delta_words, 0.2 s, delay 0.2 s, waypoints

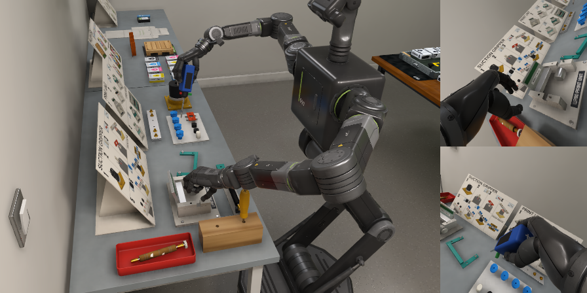R -129 682 1513, -14 92 -36, -88 -28 -39, 36, tips 16 20 124, 24 71 125, 7 71 125, -10 43 56, -22 42 51. L -58 814 964, -36 93 12, 81 37 -45, 34, tips 15 -22 125, 24 -71 126, 6 -71 126, -10 -40 66, -21 -39 59. Base. Camera 964, 1 55 83, 100 -2 0

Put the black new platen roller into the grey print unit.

R up 1 ccw 1 close 14t504539486i497479494m499481492r500499500l501499501 L right 53 down 1 away 61 tipaway 5 ccw 17 tipleft 1t500499500i500500500m500500500r500499500l500500499 B501500500
